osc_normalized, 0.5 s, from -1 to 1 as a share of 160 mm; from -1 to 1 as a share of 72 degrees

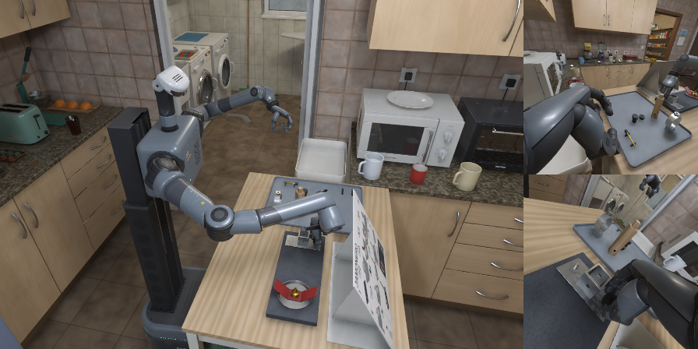R 636 -205 53, 0 0 -100, -16 99 0, 21, tips 17 28 123, 25 64 124, 6 66 124, -13 40 66. L 464 324 222, -1 -66 -75, -98 17 -13, 12, tips 17 -26 108, 26 -66 109, 6 -44 74, -13 -40 66. Base. Camera 551 -1178 1005, -10 82 -56, 99 12 0

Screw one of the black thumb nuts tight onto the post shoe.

[0.000, 0.000, 0.000, 0.000, 0.000, 0.000, 0.94, 0.017, 0.132, -0.062, -0.007, -0.074, -0.027, 0.000, -0.080, -0.033, 0.000, 0.000, -0.023, 0.000, 0.000, 0.000, 0.000, 0.000, 0.000, 0.74, 0.000, 0.000, 0.000, 0.000, 0.000, 0.000, 0.000, 0.000, 0.000, 0.000, 0.000, 0.000, 0.000, 0.000, 0.000]
